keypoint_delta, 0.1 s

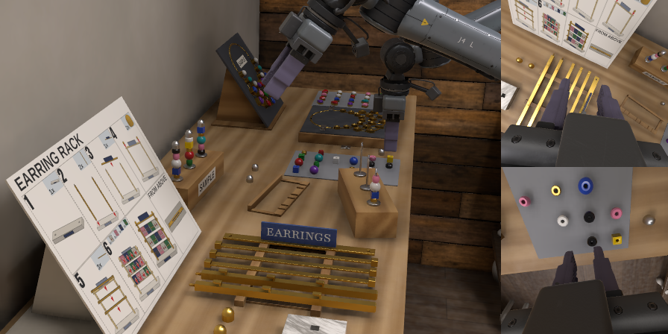R 333 587 1665, 0 100 0, 17 0 99, 26. L 41 328 1214, -57 82 -3, -5 -1 100, 40. Base. Camera 655, 0 36 93, 100 -1 0

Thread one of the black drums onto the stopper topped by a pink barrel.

R504522511497500501501500501 L500500500 B500500500
